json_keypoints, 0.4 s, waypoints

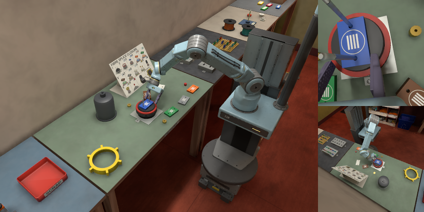R 405 -488 86, 69 0 -72, 0 -100 0, 64. Camera 1303 264 1040, -61 -45 -66, -60 80 0
{"arm": {"points": [322.4, -488.7, 173.0, 405.2, -446.2, 86.3, 405.2, -530.4, 86.0]}}

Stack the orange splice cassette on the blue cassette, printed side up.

{"arm": {"points": [178.2, -451.4, 175.4, 261.5, -409.8, 88.8, 260.7, -493.9, 88.4]}}
